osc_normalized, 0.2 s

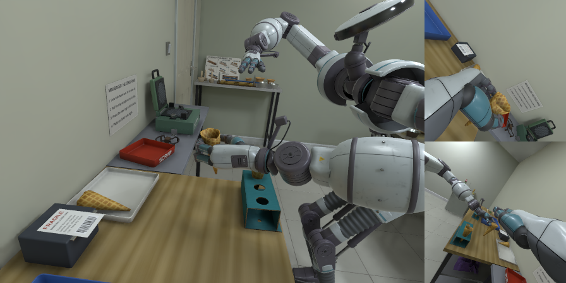R 541 23 316, 10 39 -92, 22 89 40, 35, tips 72 128 92, 38 177 119, 6 190 126. L 653 370 207, 42 -90 -11, -88 -43 22, 46, tips 21 -25 153, 30 -92 155, 6 -89 154. Base. Camera 626 1049 494, 4 -92 -39, -99 -7 7

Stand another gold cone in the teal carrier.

[0.000, 0.000, 0.000, 0.000, 0.000, 0.000, 0.40, 0.000, 0.000, 0.000, 0.000, 0.000, 0.000, 0.000, 0.000, 0.000, -0.317, 0.032, 0.049, -0.073, -0.150, -0.219, 0.49, 0.000, 0.000, 0.000, 0.000, 0.000, 0.000, 0.000, 0.000, 0.000, 0.000, 0.000, 0.000]
